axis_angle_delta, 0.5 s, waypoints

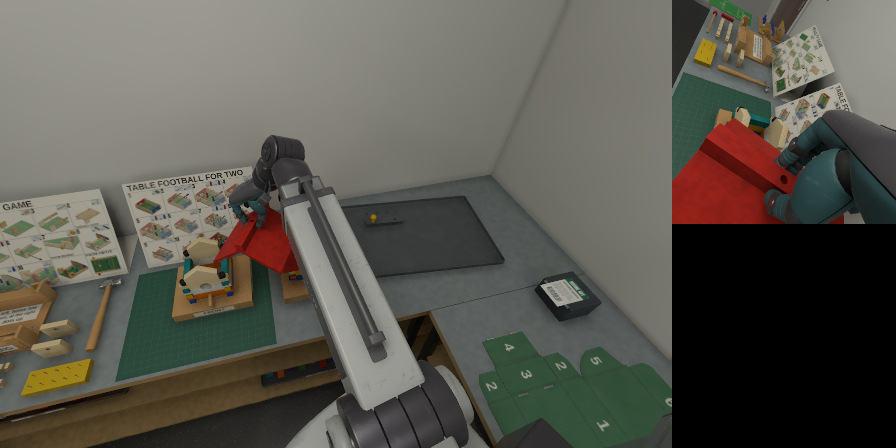R 584 -23 348, -6 -1 -100, 77 64 -5, 15, tips 14 32 122, 24 61 123, 6 62 123, -8 29 65, -17 31 56. Base. Head -36 46. Camera 19 124 912, 56 -40 -72, -58 -81 0

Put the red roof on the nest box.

position: 5.4 10.6 -3.9; rotation: 0.12 -0.13 0.98 16.1; gripper: 0.0; thumb: 0.4 1.7 -0.6; index: -0.1 -0.8 -0.2; middle: 0.0 -0.9 -0.4; ring: 0.0 0.0 -0.2; little: 0.1 0.0 0.1
base: 0.0 0.0 0.0
head: 0.1 0.1
